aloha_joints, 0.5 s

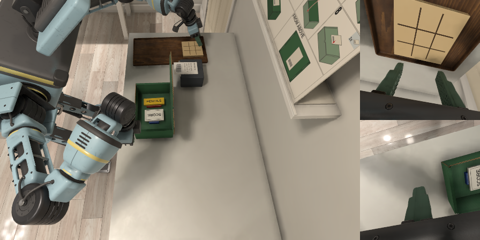R joints 137 67 -83 121 -75 104 -122, 420 -321 169, 0 0 -100, 4 100 0, 0. L joints 127 36 -95 67 -101 68 -144, 733 292 73, 42 2 -91, -4 100 0, 60. Torso joints 318. Base. Camera 554 -651 898, 5 48 -87, 100 -5 3
[2.210, 0.622, -1.657, 1.168, -1.760, 1.187, -2.508, 0.54, 2.390, 1.176, -1.444, 2.104, -1.304, 1.822, -2.135, 0.00, 0.318, 0.000, 0.000, 0.000]

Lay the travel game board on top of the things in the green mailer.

[2.140, 0.506, -1.649, 0.943, -1.747, 1.118, -2.611, 0.54, 2.392, 1.176, -1.443, 2.106, -1.303, 1.822, -2.133, 0.00, 0.318, 0.000, 0.000, 0.000]
